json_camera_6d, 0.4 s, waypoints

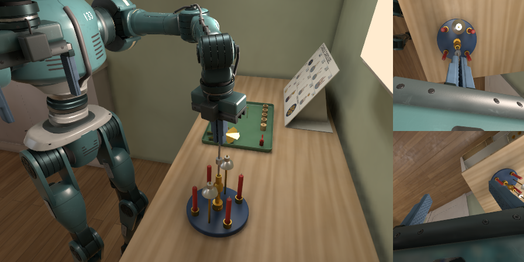R -263 -53 457, 1 85 53, 56 -44 70, 110. L 55 15 624, 9 79 61, 81 30 -50, 3. Base. Camera 598, -1 -85 -53
{"right": {"position": [-0.263, -0.053, 0.457], "rotation": [-0.826, -0.290, 0.483, 0.563, -0.445, 0.697], "gripper": 0.110}, "left": {"position": [0.055, 0.015, 0.624], "rotation": [0.581, -0.539, 0.610, 0.809, 0.300, -0.505], "gripper": 0.003}, "base": [0.000, 0.000, 0.000]}

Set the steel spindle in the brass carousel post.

{"right": {"position": [-0.263, -0.053, 0.457], "rotation": [-0.826, -0.289, 0.483, 0.563, -0.444, 0.697], "gripper": 0.110}, "left": {"position": [0.056, 0.034, 0.637], "rotation": [0.580, -0.540, 0.610, 0.810, 0.300, -0.504], "gripper": 0.000}, "base": [0.000, 0.000, 0.000]}
